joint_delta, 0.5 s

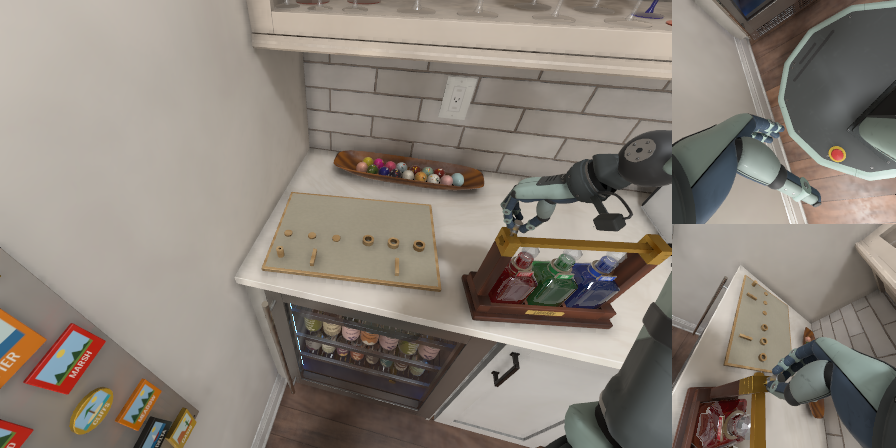R joints 155 17 -58 102 -59 -30 -49, 417 -444 1174, 0 -4 -100, 86 51 -2, 8, tips 12 28 104, 18 48 105, 3 50 105, -10 44 102. L joints 15 -2 -2 33 2 18 3, 27 188 481, -61 0 -79, -79 0 61, 81, tips 13 10 103, 18 -89 104, 3 -89 105, -11 -90 102. Torso joints 828. Base. Head -15 45. Camera 131 -23 1564, 68 -19 -71, -26 -96 0

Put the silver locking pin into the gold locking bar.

R488506501509504516484492t500510497i499495498m501494497r500500500 B500500500
